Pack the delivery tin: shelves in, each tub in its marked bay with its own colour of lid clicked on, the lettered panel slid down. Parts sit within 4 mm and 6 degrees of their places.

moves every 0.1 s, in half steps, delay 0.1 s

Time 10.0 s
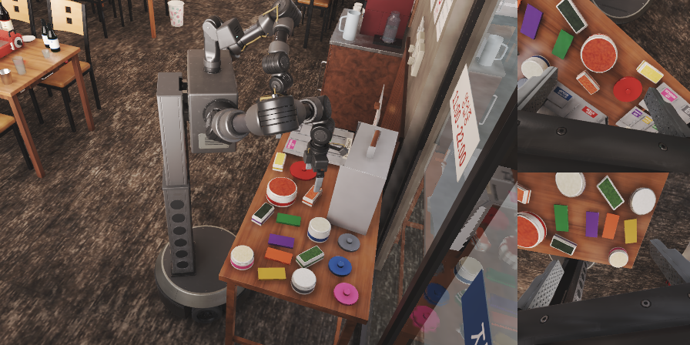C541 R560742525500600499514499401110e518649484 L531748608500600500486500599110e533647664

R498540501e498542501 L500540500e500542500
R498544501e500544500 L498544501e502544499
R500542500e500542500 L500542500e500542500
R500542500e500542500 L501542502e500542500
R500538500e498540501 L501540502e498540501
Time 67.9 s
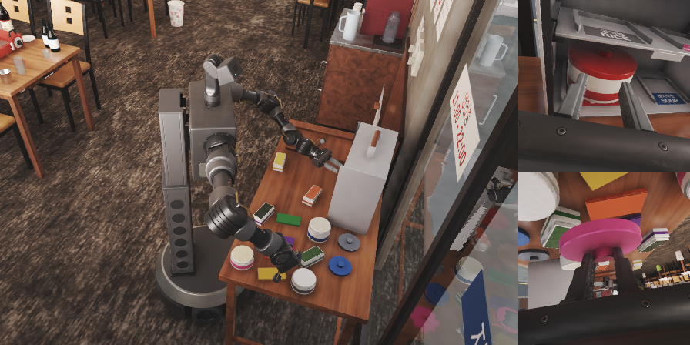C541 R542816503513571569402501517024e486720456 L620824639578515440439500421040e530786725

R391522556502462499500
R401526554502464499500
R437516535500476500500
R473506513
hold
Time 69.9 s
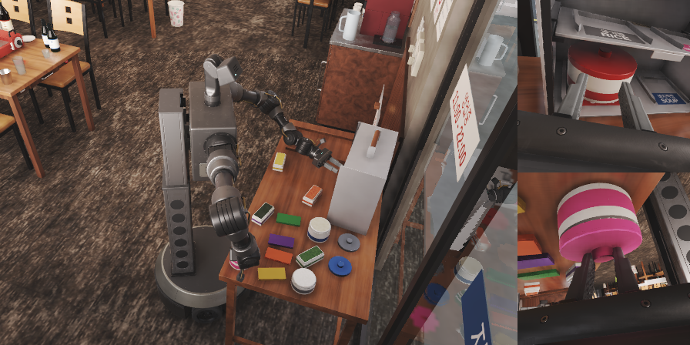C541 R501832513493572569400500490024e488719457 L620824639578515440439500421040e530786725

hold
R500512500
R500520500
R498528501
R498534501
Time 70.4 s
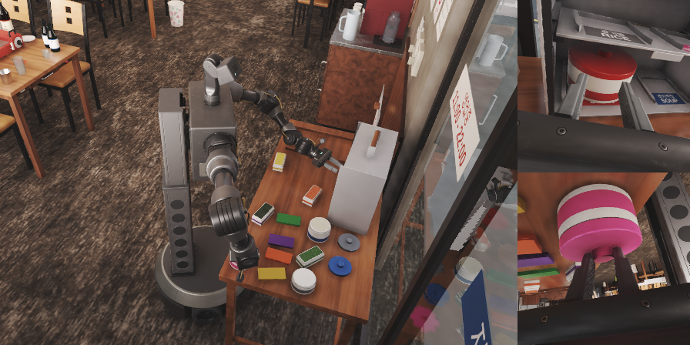C541 R501832513494572569400500490024e488720457 L620824639578515440439500421040e530786725

R499534503
hold
hold
hold
R499518503
R499504503
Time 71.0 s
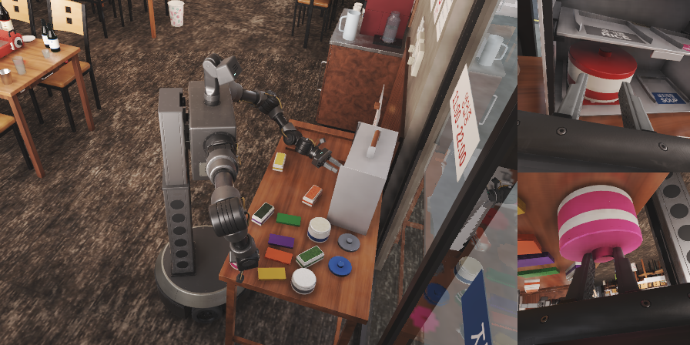C541 R501833513493571570400500490024e488721456 L620824639578514440439500421040e530786725

R499502503
R499500503498498501522
hold
hold
hold
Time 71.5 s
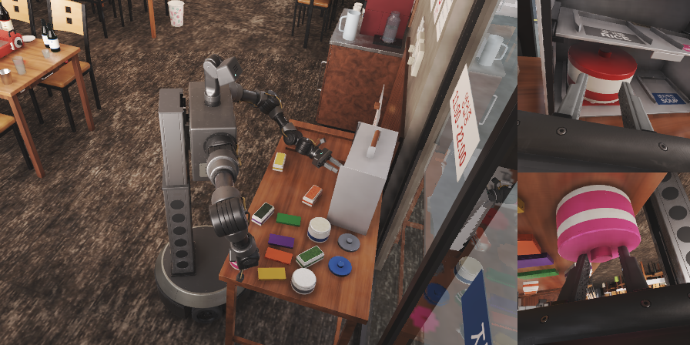C541 R500832514493572569401500490044e488720457 L620824639578515440439500421040e530786725

R502500499 L493502499
R502484499 L458502498
R503466501 L421500498
R510450504497500499500 L400500499500498500500
R522442506493500499500 L398500499499498498500
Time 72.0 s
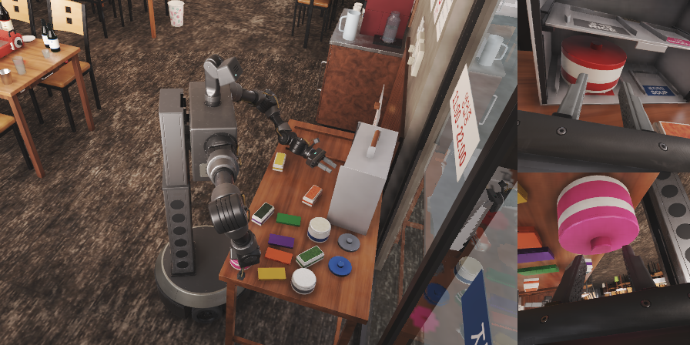C541 R501828514493572569401500490046e487716457 L609824639579515440439500420040e526787729

R540432507491500499500 L397502497497498499500e455522527
R553426508488500498500 L401500496
R558420510488498498500 L398500495
R557418511487498499500 L403500497499498498500
R557418511487498499500 L437500500
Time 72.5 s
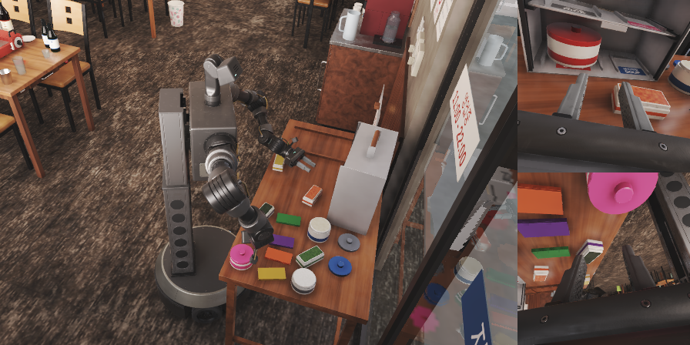C541 R513809515493579561401500489046e484700463 L583824638580514441441499420040e514793737

R558418510488500498500
R558420510488500498500
R560420509488498498500
R558420510488498498500
R559418512488498496500
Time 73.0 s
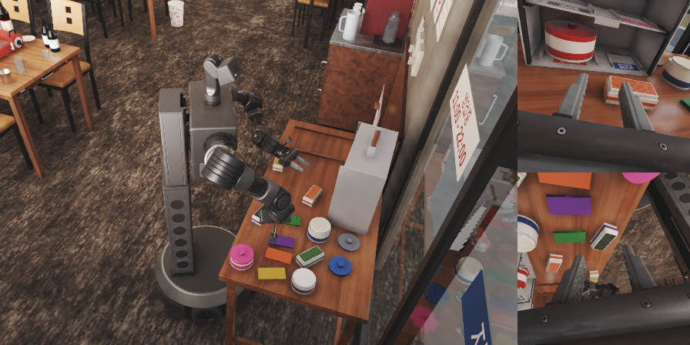C541 R528788518493586551401500488046e483686472 L578824638580514442441500419040e510796738

R557418513488498496500e503466529
R554424510488500498500e502484516
R535452505e502496506
R513484501e502500499
Re501502497
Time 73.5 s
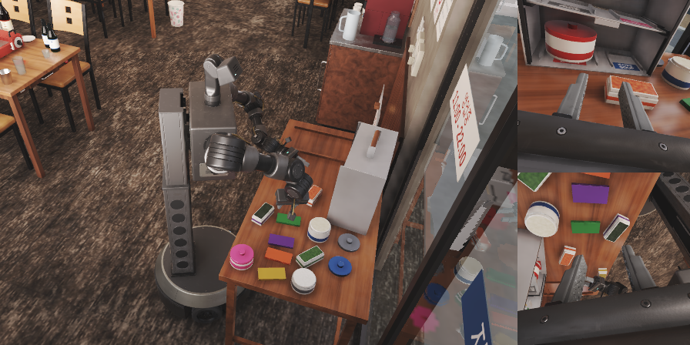C541 R540771520494590543401500487046e484678478 L578824638580514442441499419040e510796738

hold
R498500501
hold
R498496501 L500496500
R500484500e500484500 L500484500e504480500
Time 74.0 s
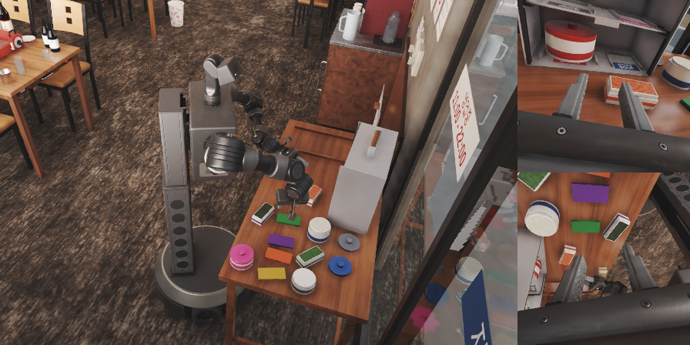C541 R540771520494590543401500487046e484678478 L578824638580514442441500419040e510796738

R500466500e502466499 L500466500e504462500
R500452500e500454500 L500450500e503450501
R498446501e496452502 L500444500e502450504
R500446500e497452503 L500446500e502450504
R500452500e498454501 L501454502e501454502
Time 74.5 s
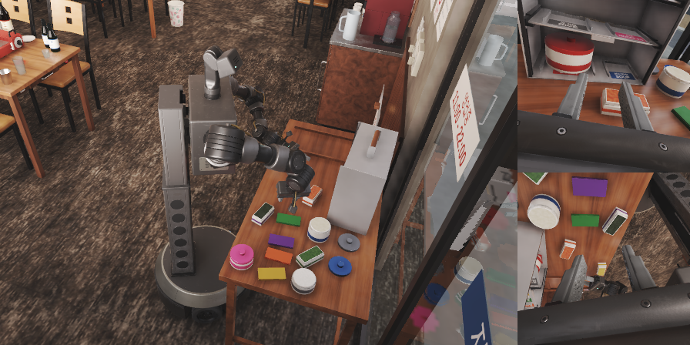C541 R540760520494590544401500487046e483670478 L578813638580514442441500419040e511787738

R500460500e502458499 L500460500e498458501
R500468500e507462495 L500468500e497462499
Re507474497 L500482500e498474496
hold
hold
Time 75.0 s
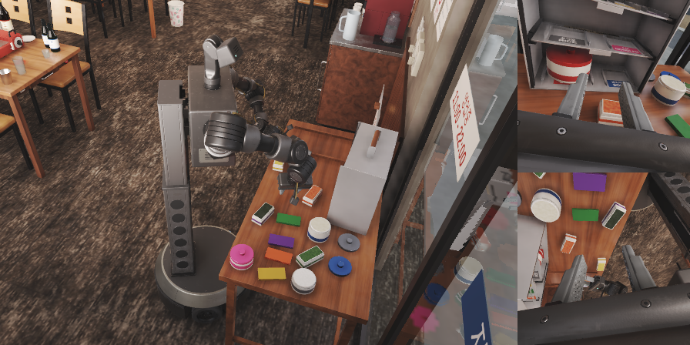C541 R540753520494590543401500487046e484660478 L578805638580514442441500419040e510777738

hold
hold
hold
R500498500 B497500503
B490500509
B481500517
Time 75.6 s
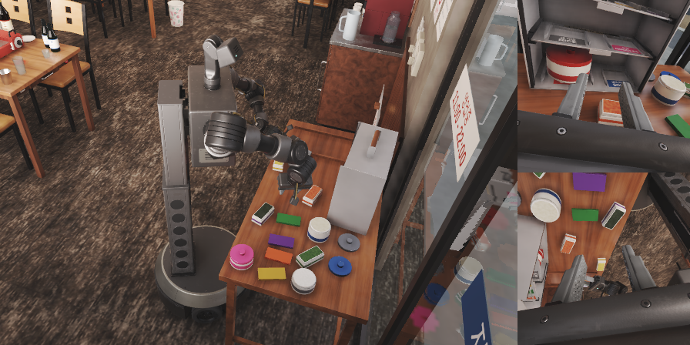C541 R540753520494590544401500487046e484660478 L578805638580514442441500419040e510777738

B473499526
L492496501 B465499533
R496498502 B457498539
B451498544
R500500500500498500500 B445497551
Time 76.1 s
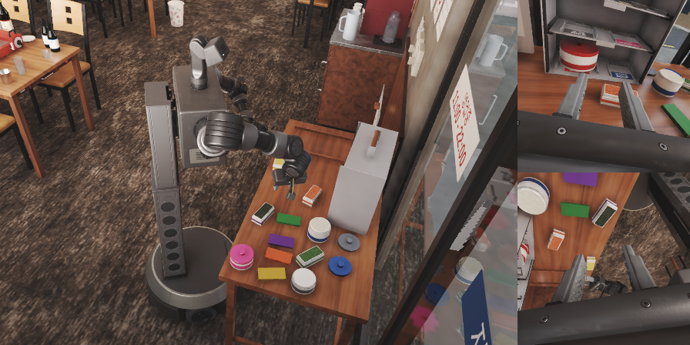C541 R533752527490590543403500478046e482660479 L560805648585514450449499414040e483777740

L498498501 B440497555
B435497559
B431496563
B428496566
L497498499 B427495567
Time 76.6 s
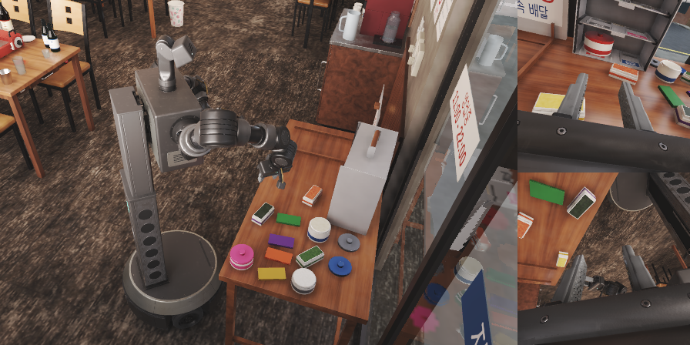C541 R518753538481590539410500457046e478659481 L519805662594514468468499405040e425777736

B426495567
B425495570
B426495565
B427495565
B430496564
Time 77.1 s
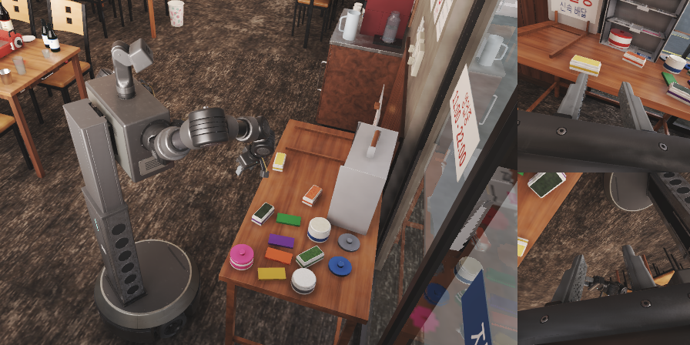C541 R497752547472590534423500436046e472659482 L467805667599513492492499400040e358777716

R499500498 B435496558
B439496555
B443497552
B451497544
R502500499 B457498538
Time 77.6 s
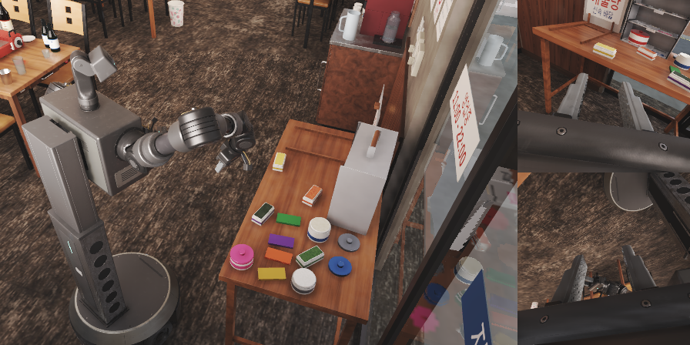C541 R476752550465590527438500421046e466659481 L421805661598514514514500401040e304777686

L504502500 B464498532
B472499524
B480499518
R503502501 B488499510
hold
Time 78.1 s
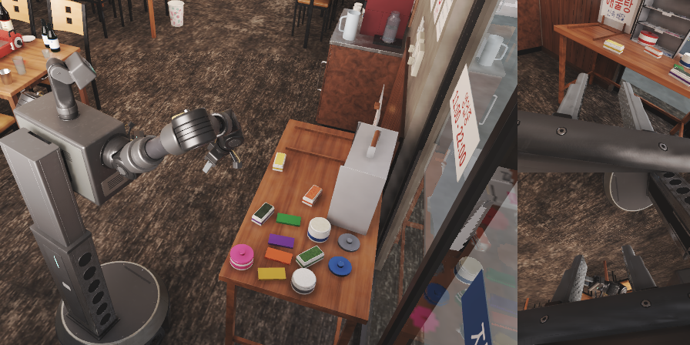C541 R466752549463590523447500415046e463659480 L399805653596513524525500403040e280777665

B501499497
L503502501 B503499492
B505499485
B507499478
L501498497 B509499471
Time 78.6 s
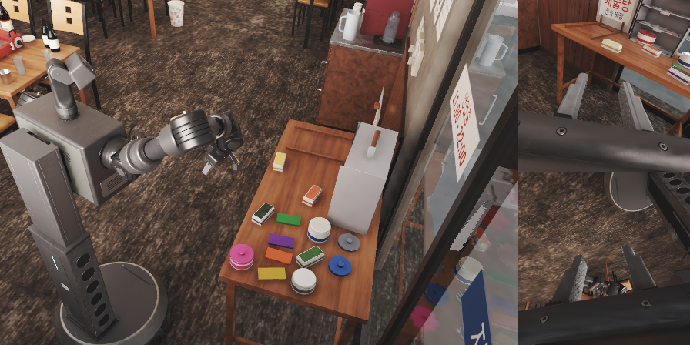C541 R466753546463590524445500416046e461659476 L402805652597514522523499403040e283777666

R502500499500502500500 B510499465
R502500499 B512499458
B514499452
R499500498 L502500499 B516499447
B517498441
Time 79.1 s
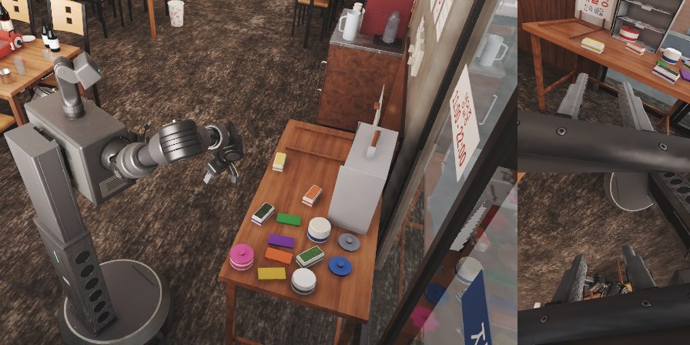C541 R469752532467590529433500425046e455660464 L421805647599514508508500400040e305777678

B518498437
B519498432
R499500498 L499500498500502500500 B520498427
B521498425
R499500498 L500498500 B522498420
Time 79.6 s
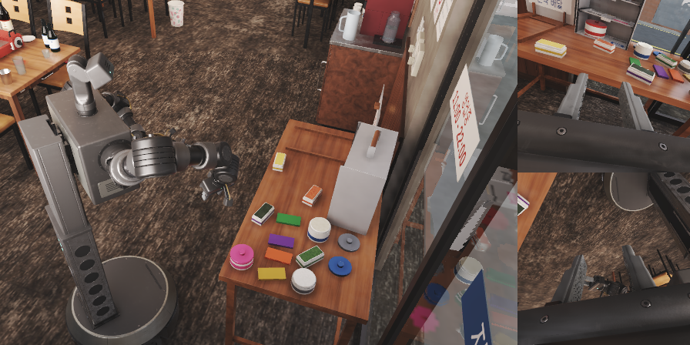C541 R470753509475590536417500444046e439660446 L451805631598514484484499401040e346777690

B522498420
B523497418
L499500498 B524497416
B524497416
B524497416
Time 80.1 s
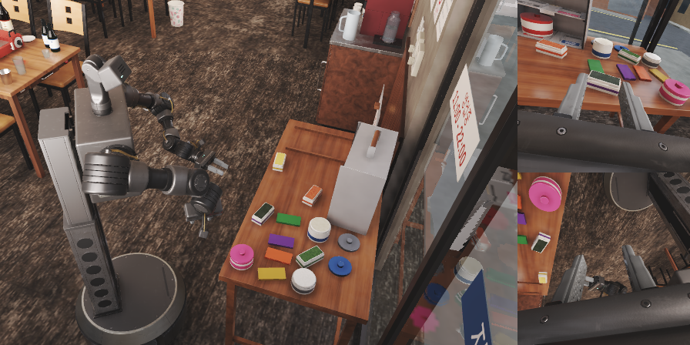C541 R463752480487590542404500472046e414660430 L482805602588514454454499411040e400777690

B523497417
B523497418
B523497419
B523497421
B522498425
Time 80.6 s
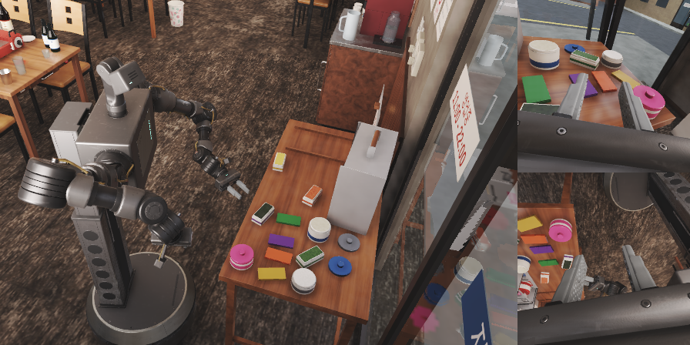C541 R446752453502590544400500504046e384660421 L504805563569514429428499431040e454777672

B521498428
B520498430
B519498432
B518498436
B516498440
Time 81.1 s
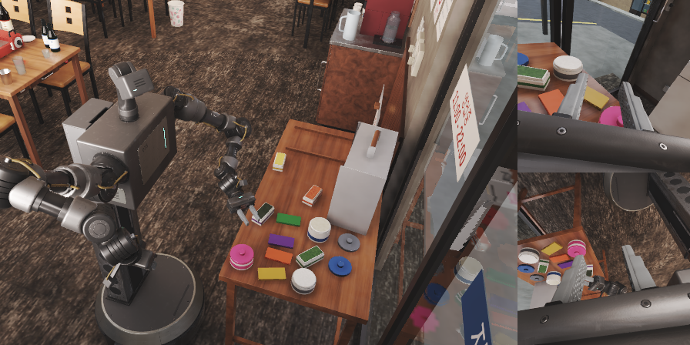C541 R428753437512590542404500529046e357660422 L511805529548514414413499451040e494777644

L501500502 B515498446
R501498502 B514498450
B512498456
B510498462
B509498467
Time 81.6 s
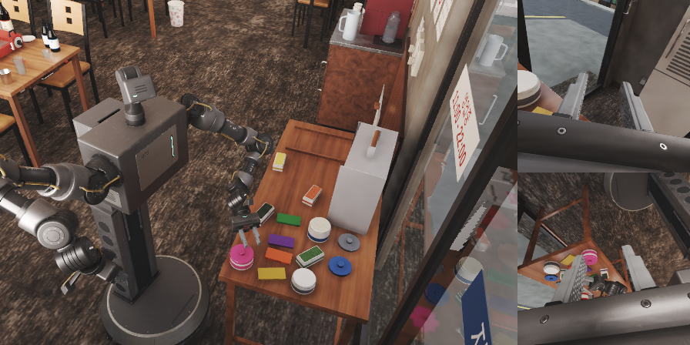C541 R409752427522590538413500550046e339660427 L511805498528514405404499472040e517777618

B508498472
L501500502 B506499479
L501500502500498500500 B503499486
R503500501 L502500504 B501499492
hold
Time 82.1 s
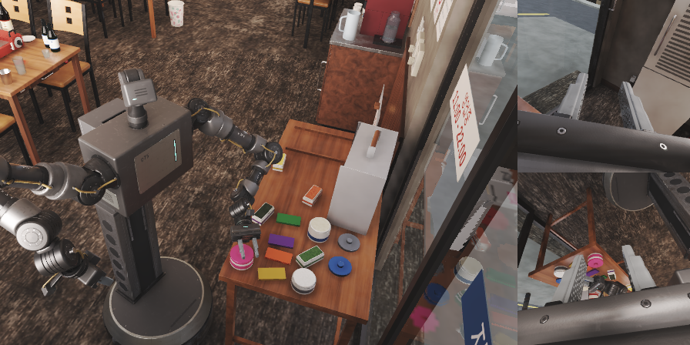C541 R401753424525590536418500557046e331660431 L509805486520514403402500480040e526777605

hold
hold
R500500500
hold
hold
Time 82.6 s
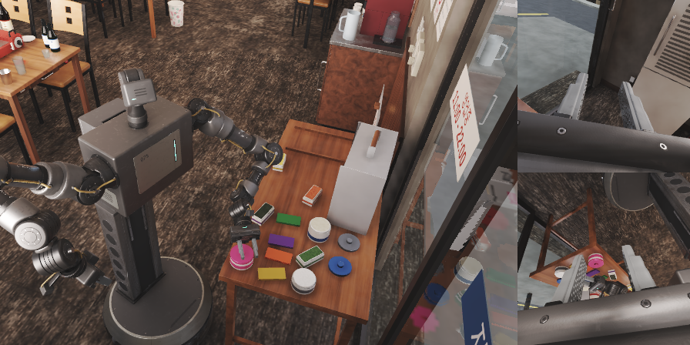C541 R400753424525590536418500558046e331660431 L508805485519514403402500480040e526777604

hold
hold
L489518541507504501504 B500500500
L480536582512508502500
L474546604516508502500
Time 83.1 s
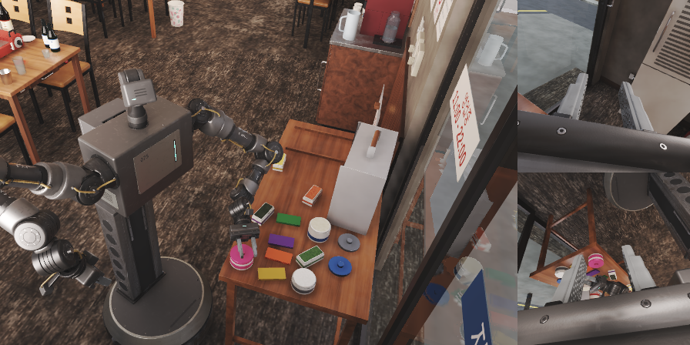C541 R400753424525590536418500558046e330660431 L507808490518517403402500482041e526777606

L474546604516508502500
L475544601516510502500e491468577
L476542592514510503500e492466568
L485526556510506502500
L494512522
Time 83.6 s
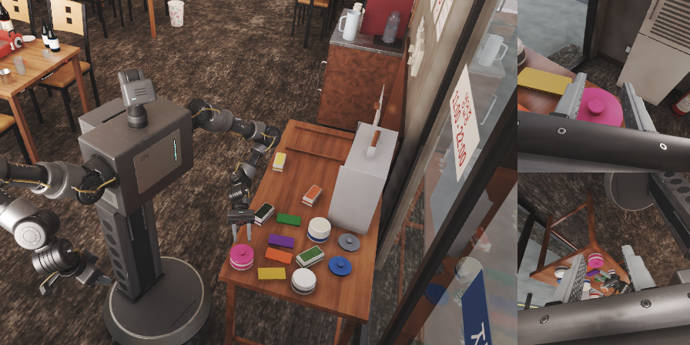C541 R400752424525590536418500558046e330659431 L501819516510530405401500490044e524770627

hold
hold
hold
hold
L504532483
L508564466
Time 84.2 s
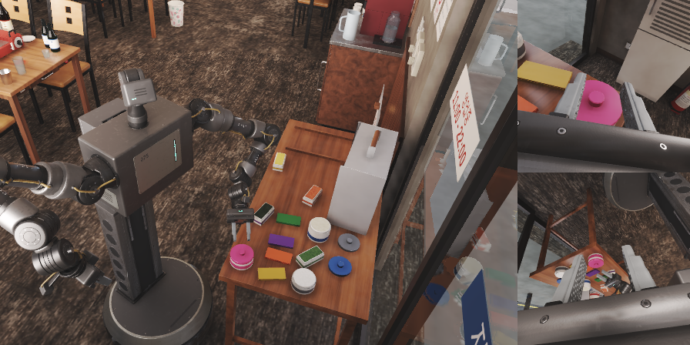C541 R400753424525590536418500558046e331659431 L501819517509531405400500490044e524769629

L506566467
L504548479
L501524491
L499508498
hold
